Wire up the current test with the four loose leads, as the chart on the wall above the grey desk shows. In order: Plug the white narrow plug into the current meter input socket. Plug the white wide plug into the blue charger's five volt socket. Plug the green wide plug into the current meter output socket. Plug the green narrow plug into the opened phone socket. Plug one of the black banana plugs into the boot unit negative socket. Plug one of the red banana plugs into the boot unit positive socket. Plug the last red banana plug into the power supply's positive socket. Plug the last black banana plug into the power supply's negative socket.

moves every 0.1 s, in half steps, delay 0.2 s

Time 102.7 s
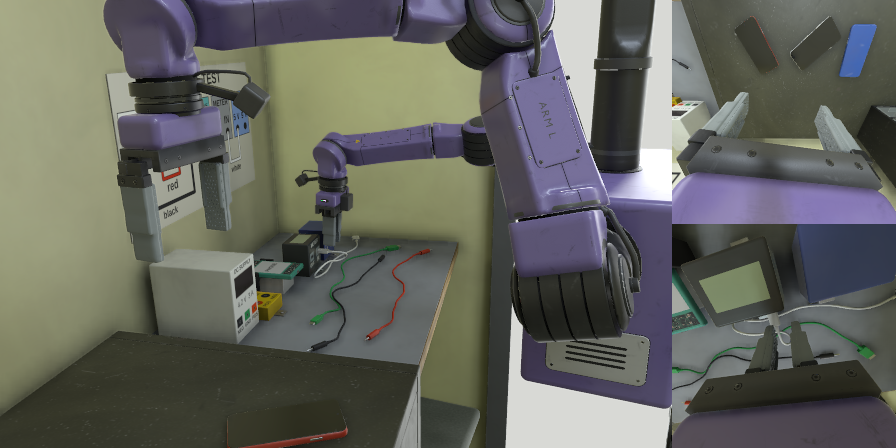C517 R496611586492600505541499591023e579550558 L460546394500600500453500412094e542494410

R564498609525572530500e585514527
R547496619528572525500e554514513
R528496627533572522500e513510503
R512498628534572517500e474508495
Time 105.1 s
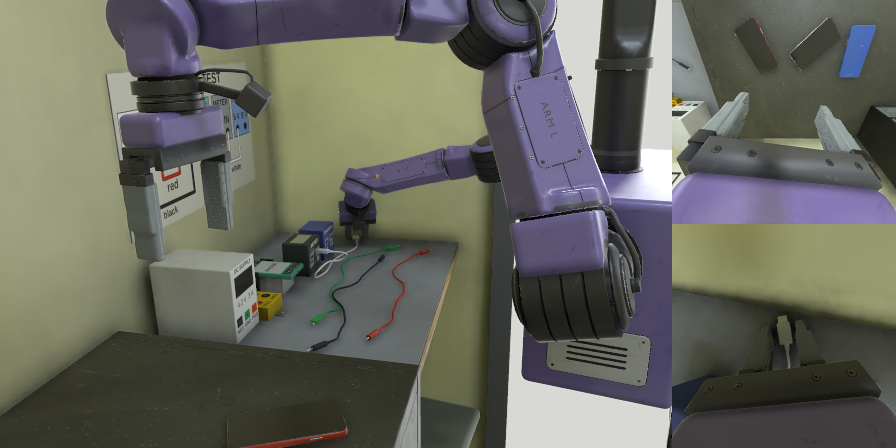C517 R511625633497580560600500506033e585561562 L460546393500600500453500412094e542494410

hold
R500500500500500500467
hold
hold
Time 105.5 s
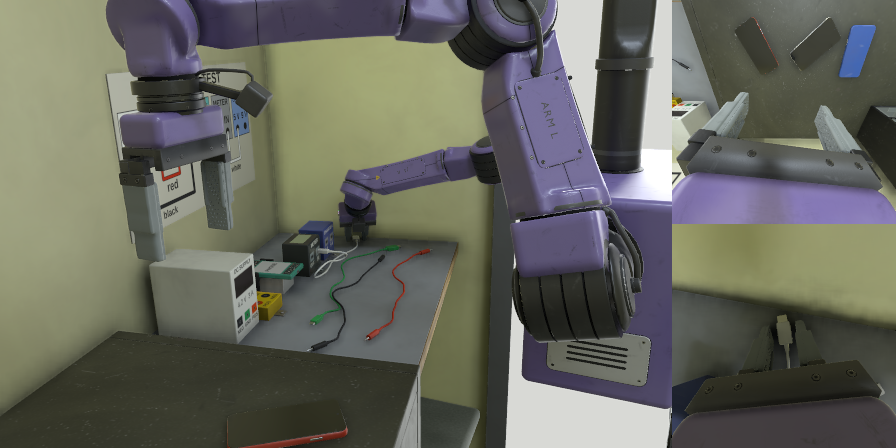C517 R511625633497580560600500506018e585561562 L460546393500600500453500412094e542494410

R502500500
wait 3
R500478498500496500500
R497458495500486500500
R494444483500468500500
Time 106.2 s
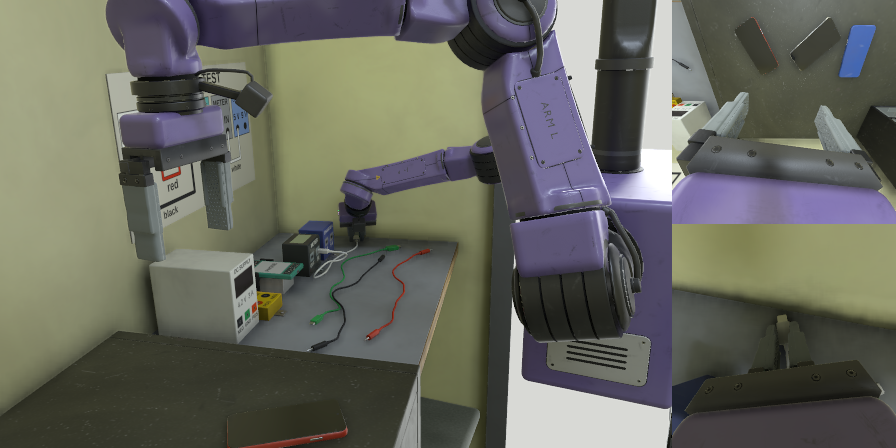C517 R511625633496580560600500506017e586561562 L460546393500600500453500412094e542494410

R492448469500448500500
R490458453498434500500
R488470441498428500500
R486480433498426500500
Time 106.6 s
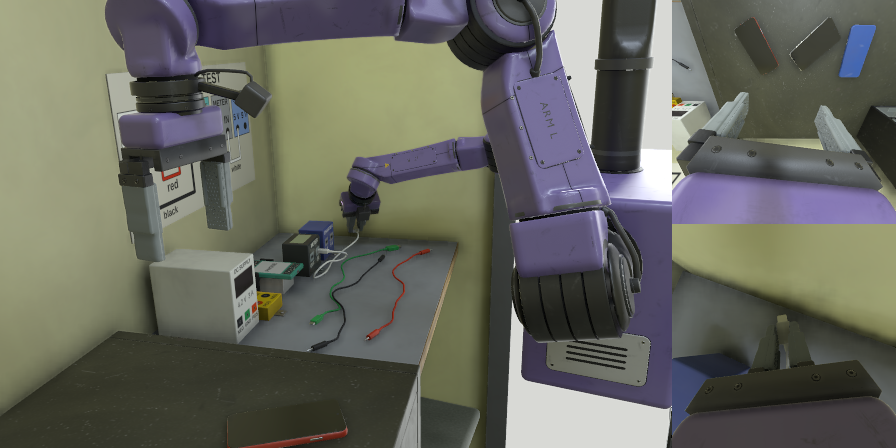C517 R510616628481580557595500532017e597556566 L460546393500600500453500412094e542494410

R487488427500426500500
R487494425500426500500
R489496427498430502500
R490498433498436502500
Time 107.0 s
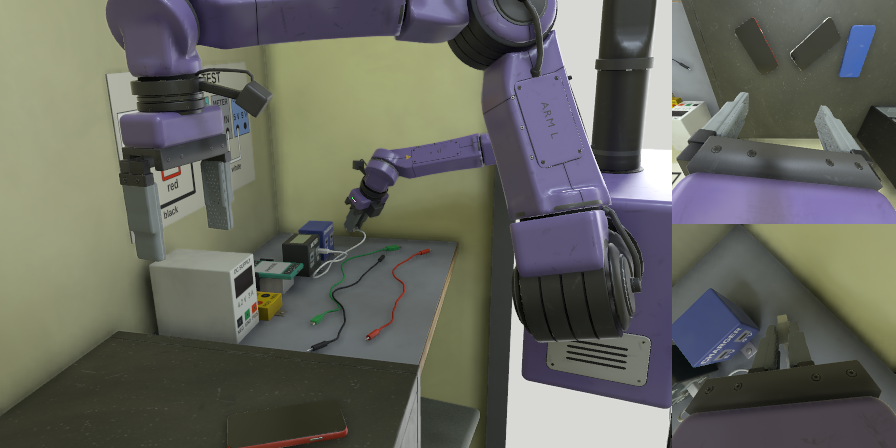C517 R508613616458580543571499570017e610556568 L460546393500600500453500412094e542494410

R492498440498442500500
R493500448500450500500
R496500460500460500500
R496502472500476500500
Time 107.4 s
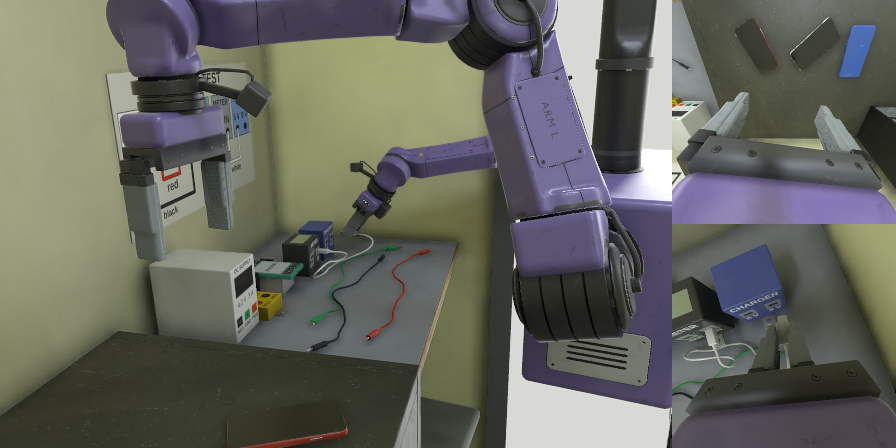C517 R506612606446580527545500589017e616557568 L460546393500600500453500412094e542494410

R500500488498488500500
hold
hold
hold
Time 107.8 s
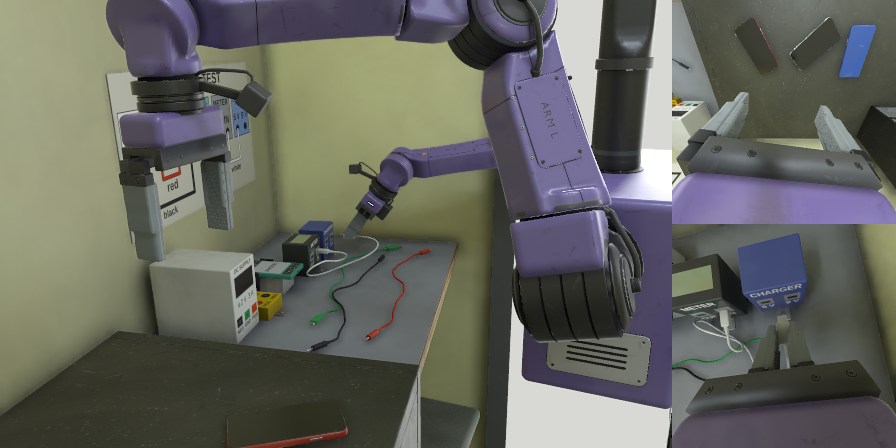C517 R506613602443580519531500595017e617557568 L460546393500600500453500412094e542494410

R494504491
R487510484
R477514478
R471514479
